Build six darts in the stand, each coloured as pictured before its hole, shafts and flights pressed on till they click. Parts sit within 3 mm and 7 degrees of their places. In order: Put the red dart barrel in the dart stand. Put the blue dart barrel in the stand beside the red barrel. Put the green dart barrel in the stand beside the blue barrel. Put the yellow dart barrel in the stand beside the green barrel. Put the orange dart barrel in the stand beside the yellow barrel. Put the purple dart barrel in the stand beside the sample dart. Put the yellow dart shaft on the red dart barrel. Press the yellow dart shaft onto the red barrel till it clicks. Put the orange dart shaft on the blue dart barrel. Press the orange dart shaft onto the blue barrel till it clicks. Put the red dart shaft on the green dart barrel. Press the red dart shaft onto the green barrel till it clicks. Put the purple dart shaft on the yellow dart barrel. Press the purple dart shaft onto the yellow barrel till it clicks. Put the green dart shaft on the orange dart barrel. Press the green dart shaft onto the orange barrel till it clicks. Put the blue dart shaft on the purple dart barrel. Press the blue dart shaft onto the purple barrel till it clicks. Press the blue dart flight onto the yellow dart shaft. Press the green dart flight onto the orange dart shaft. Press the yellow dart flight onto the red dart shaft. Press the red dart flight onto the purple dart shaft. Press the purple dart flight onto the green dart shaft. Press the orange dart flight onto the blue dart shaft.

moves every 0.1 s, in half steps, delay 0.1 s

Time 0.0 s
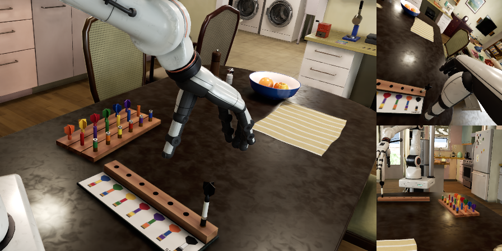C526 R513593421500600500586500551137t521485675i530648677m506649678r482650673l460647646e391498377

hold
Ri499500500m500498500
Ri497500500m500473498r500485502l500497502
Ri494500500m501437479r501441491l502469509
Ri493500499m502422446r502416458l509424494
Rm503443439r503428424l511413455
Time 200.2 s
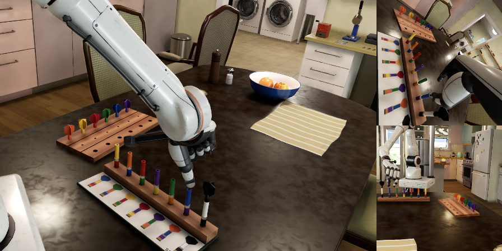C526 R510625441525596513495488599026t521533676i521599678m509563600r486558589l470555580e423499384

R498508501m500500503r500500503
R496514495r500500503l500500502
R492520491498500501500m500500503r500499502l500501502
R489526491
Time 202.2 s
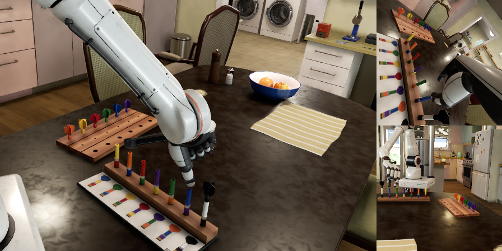C526 R510625443526596515494486599026t522534676i521600678m509562605r486557594l469556584e424500385

R479476537497494500500
R468482560497492500500
R459490578497490500500
R453498586499488498500
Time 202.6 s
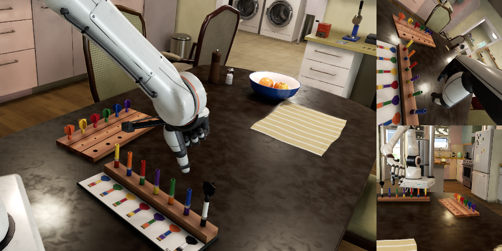C526 R505621453525596514490488599026t522534676i521600678m509562605r486557594l469556584e420499385

R452502590500488500500
R450504592500488500500
R450504592500486500500
R450504592500486500500
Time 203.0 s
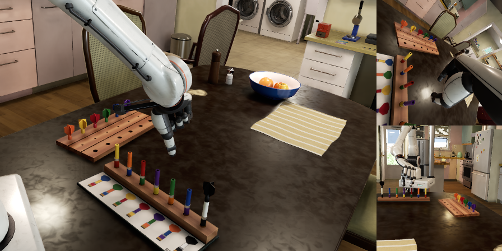C526 R494622473524596514481491598026t522534676i521600678m509562605r486557594l469556584e420499389

R450504592500488500500
R450504592500488500500
R452504590500486500500
R452504590500486500500
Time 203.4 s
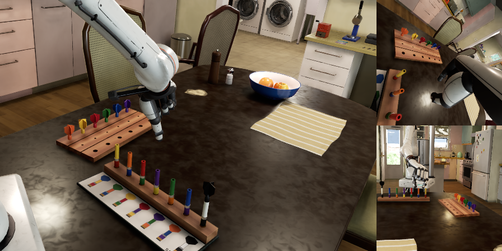C526 R484623493523596514472493596026t522534676i521600678m509562605r486557594l469556584e422501396

R452504590502488499500
R452502590502488499500
R452502590500486500500
R452504590500486500500
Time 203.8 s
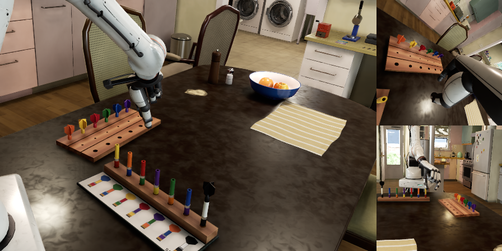C526 R473624514522596514463495593026t522534676i521600678m509562605r486557594l469556584e425504406

R452504590500488500500
R453502589502488499500
R452502590502486499500
R452504588500486500500
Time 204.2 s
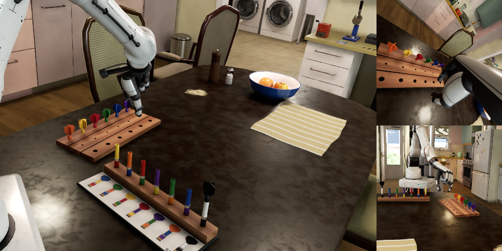C526 R463626534522597514454498589026t522534676i521600678m509562605r486557594l469556584e426509419

R453504589500488500500
R452504590502488499500
R453504589502488499500
R453506586502488499500
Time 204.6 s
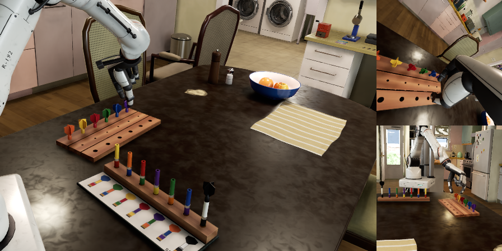C526 R452627554521597514446500584026t522534676i521600678m509562605r486557594l469556584e426517432

R458510579502488499500
R466516564503490500500
R477522544503494500500
R486524526503496500500
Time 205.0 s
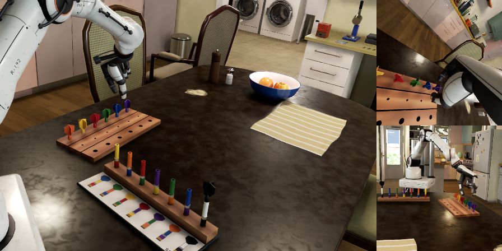C526 R444630571521597515439501579026t522534676i521600678m509562605r486557594l469556584e425528445

R494518511
R500510500
hold
R502500499
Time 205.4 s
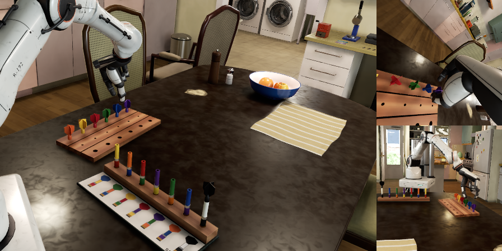C526 R442634573521597516438500579026t522534676i521600678m509562605r486557594l469556584e425532448

hold
R500498497
R500496497500500500500
hold
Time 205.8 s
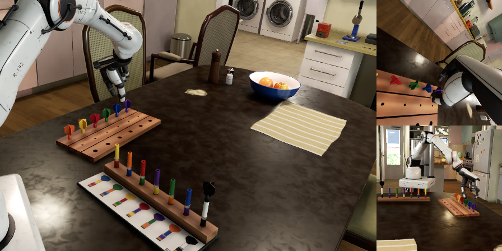C526 R443634573520597516438500579026t522534676i521600678m509562605r486557594l469556584e425533448

hold
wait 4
R499496496
hold
hold
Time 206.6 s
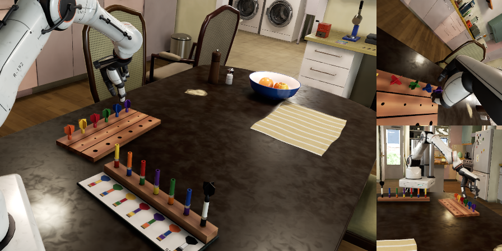C526 R443634573520597516438500579026t522534676i521600678m509562605r486557594l469556584e425532448

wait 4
R500512497t500504500i500496500
R500530497498500501500
R500540497t500504500i500496500
R500538497t500504500i500496500
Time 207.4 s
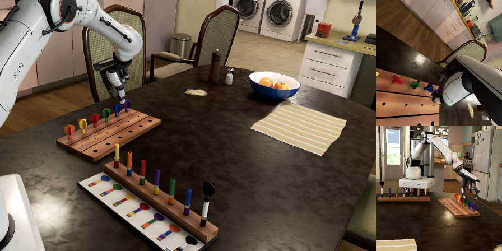C526 R443637573520597515438500579022t522536676i521597678m509562605r486557594l469556584e426534449

R500530497i500496500
R499516498t500504500i500496500
R499506498t500504500i500496500
Ri500496500
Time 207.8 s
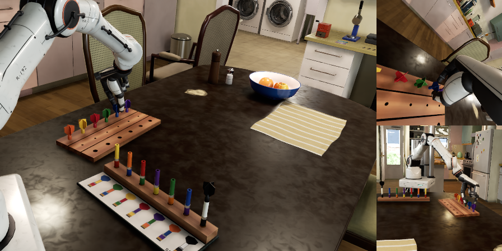C526 R443644573520597515438501579016t522540677i522593678m509562605r486557594l469556584e426537451

Rt499504500i500495500
Rt499504500i500495500
R500498497i500495500
Rt500504500i500495500
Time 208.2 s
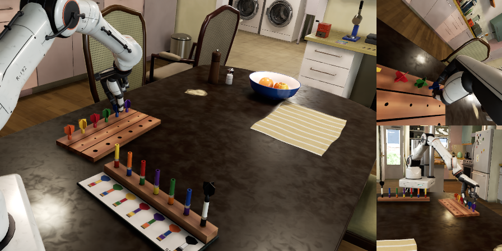C526 R443645573520597515438500579009t521545677i522588678m509562605r486557594l469556584e426537451

Rt500504500i500495500
Rt500504500i501495500
Rt500504500i501495500
Rt500504500i501495500
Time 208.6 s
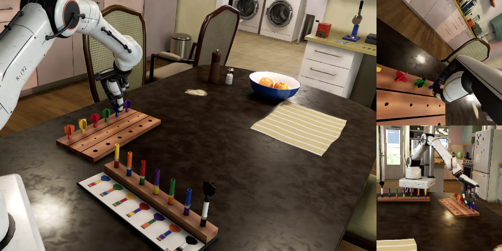C526 R443645573520597515438500579001t521550677i523582678m509562605r486557594l469556584e426537451

Rt500501500i500498500
Rt501512496i502487495m500500498r500501498l501500498
Rt503524491i504476490m500499495r500500496l501501496
Rt504532486i506469485r500500496
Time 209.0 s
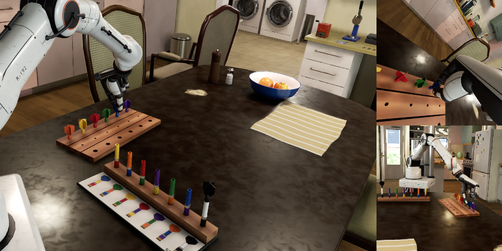C526 R443645573520597515438500579000t521552676i523578678m509562604r486557593l470556583e426537451

Rm500500495r500500496l501501496
Rt504531487i506469486m500500495r500500496l501501497
Ri506470486r500500496l501501497
Rm500500496r500501496l500501497
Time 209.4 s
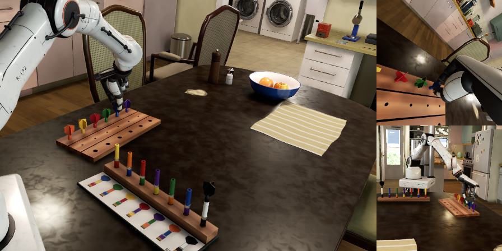C526 R443645573520597515438500579000t522553676i523577678m509562598r486557588l470557579e426537451

R500496497m500500496r500501496l500500497
R500492497m500500496r499501496l500501497
R499484496m500500496r499501496l500501497
R501468492500502500500
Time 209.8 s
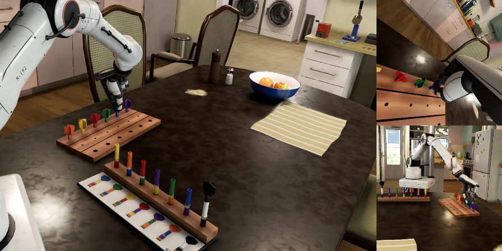C526 R443645573520597515438500579000t522553676i523578678m509562593r486558583l470558575e426537451

R501456483500504500500m500501497r500502498l500501498
R505448461502508499500
R509450434502514499500
R513454414500518500500m500501499r499502499
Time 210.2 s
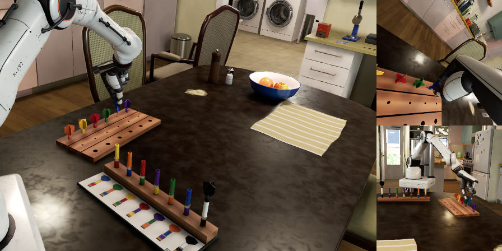C526 R443637569521597515441500581000t522553676i523578678m509563590r486559580l469560573e425530446

R513460406500518500500
R514464403500518500500
R514466403500520500500
R514466403498520501500
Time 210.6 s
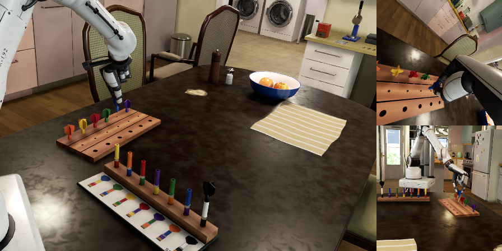C526 R446628550523596514453498588000t522553676i523578678m509564589r485561580l469560572e422514429

R515468405497520500500
R515468405499520498500
R512466402499520498500
R515466402497520500500
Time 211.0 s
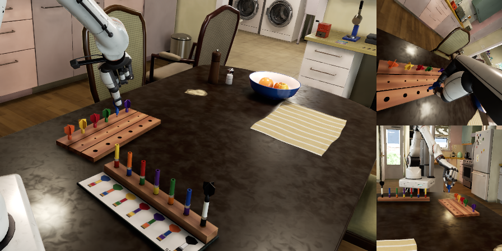C526 R450620529525596512467497594000t522553676i523578678m509564589r485561580l469560572e417503410

R516468403497520500500
R516470403499520498500
R517472400499520498500
R517476400497520500500
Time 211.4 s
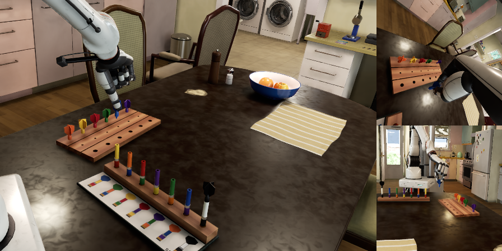C526 R453613508527596509482496598000t522553676i523578678m509564589r485561580l469560572e409498390

R516482403497520500500
R516492409497518500500
R514506424499516498500
R512520450497512500500
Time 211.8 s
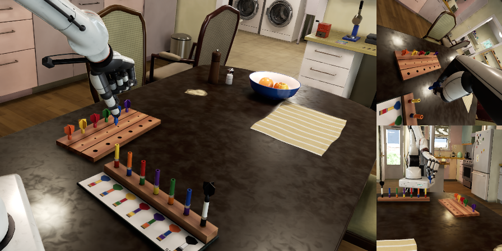C526 R456609487528596506496495600000t522553676i523578678m509564589r485561580l469560572e400498372

R509528471
R507526486497502500500
R503516495
R502506499
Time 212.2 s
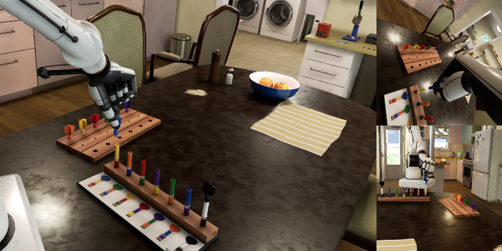C526 R457614480528596504501495600000t522553676i523578678m509564589r485561580l469560572e397498369

hold
hold
hold
hold
hold
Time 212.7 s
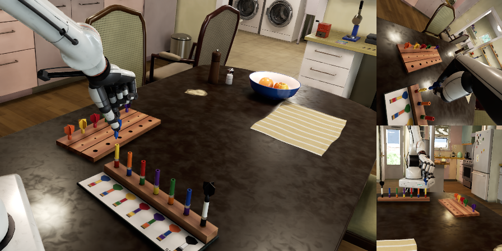C526 R457615480528596504502496600000t522553676i523578678m509564589r485561580l469560572e398498370

R500500500
hold
hold
R502498499
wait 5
R502508499499500498500
R502516499
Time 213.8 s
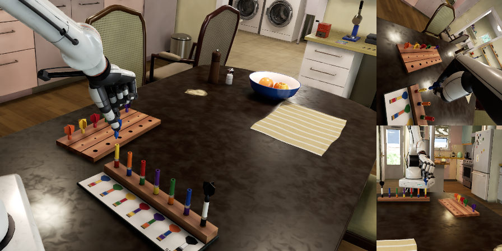C526 R457615480528596504502496600000t522553676i523578678m509564589r485561580l469560572e398498370

R502518499
R502512499
R502508499
R502506499
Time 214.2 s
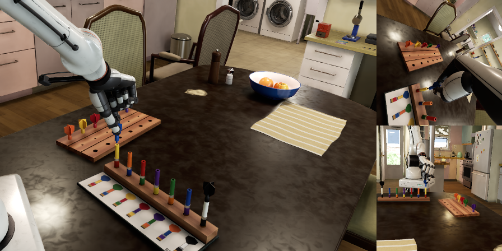C526 R458618480529596503502497600000t522553676i523578678m509564589r485561580l469560572e399498372

R502506499
R500504500
R500504500
R500504497
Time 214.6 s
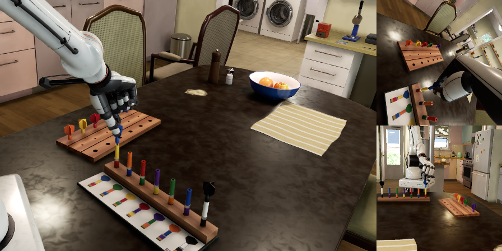C526 R458620480529596503502496600000t522553676i523578678m509564589r485561580l469560572e400498373

R499510496
R498514494
R499514496
hold
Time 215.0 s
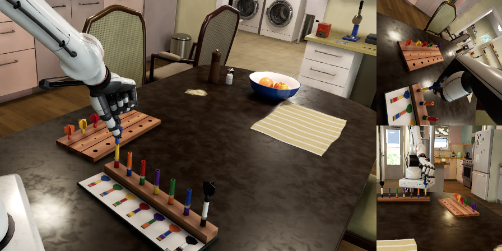C526 R458620480529596503502496600000t521554675i523578678m509564589r485561580l469560572e400498374

hold
hold
R496516495497500503500
R496524495
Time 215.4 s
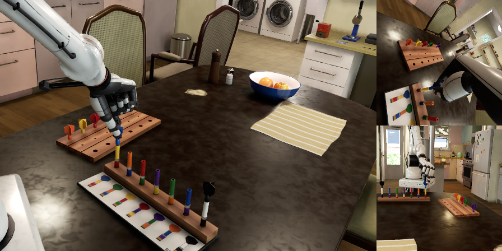C526 R458621480529596503502496600000t520554675i523578678m509564589r485561580l469560572e401498374

R496524495
R495522494
R496514495
R497510497498500501500
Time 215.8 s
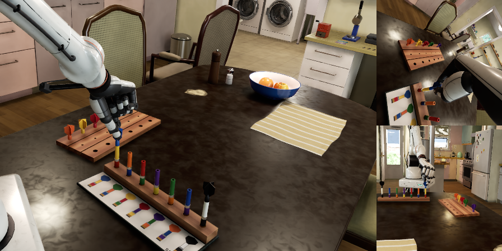C526 R458622480529596503502496600000t519555675i523578678m509564589r485561580l469560572e401497375

R499506498
R499504498500500500500
R500502500
hold
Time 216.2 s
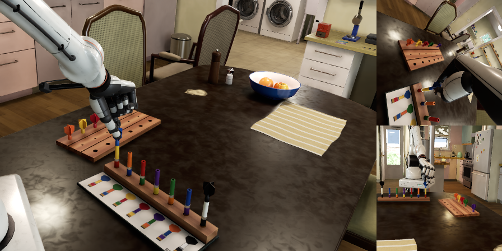C526 R458622480529596503502496600000t520554675i523578678m509564589r485561580l469560572e401498375

hold
hold
Rt504523492i505476490
R500502497t501508498i501492498
Rt500499500i499500500
